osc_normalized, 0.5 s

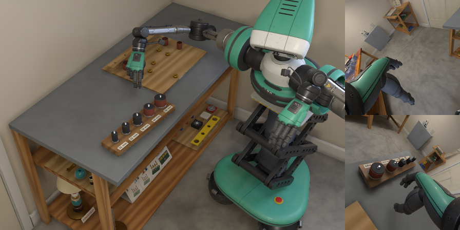R 447 -503 114, 2 0 -100, 81 59 2, 57, tips 15 11 124, 24 83 126, 6 83 125, -10 40 66, -21 39 59. L 441 250 308, 0 0 -100, -100 0 0, 96, tips 15 12 123, 21 -106 124, 4 -106 125, -13 -107 122, -28 -104 102. Base. Camera 1440 750 1337, -52 -54 -67, -73 69 1

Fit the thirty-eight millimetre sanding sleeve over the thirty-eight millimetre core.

[-0.298, -0.655, -0.071, -0.006, 0.013, -0.078, -0.19, 0.000, 0.000, 0.000, 0.000, 0.000, 0.000, 0.000, 0.000, 0.000, 0.000, 0.000, 0.000, -0.001, 0.000, 0.007, 0.000, 0.000, 0.000, 0.000, 0.000, 0.000, -1.00, 0.000, 0.000, 0.000, 0.000, 0.000, 0.000, 0.000, 0.000, 0.000, 0.000, 0.000, 0.000, 0.000, 0.000, 0.000, 0.000, 0.000, 0.000]
